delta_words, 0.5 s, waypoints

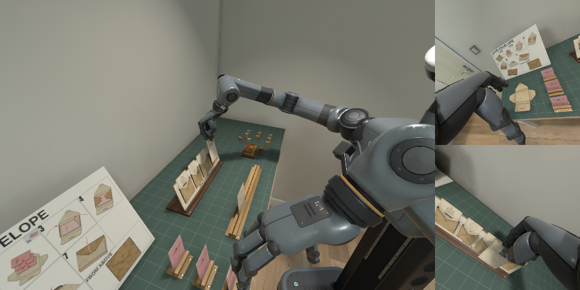R -16 426 808, 17 98 -6, -92 18 34, 0, tips 17 41 123, 24 53 124, 6 53 124, -14 42 57. L 105 308 195, 0 100 0, 100 0 7, 96, tips 17 13 122, 29 -106 123, 6 -107 125, -18 -107 121. Base. Camera 644, 2 49 87, 100 -4 0

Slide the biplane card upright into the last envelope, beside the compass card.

R left 24 up 4 away 98 tipright 1t504526487i499487494m500488493r500500500 L right 0 B500500500
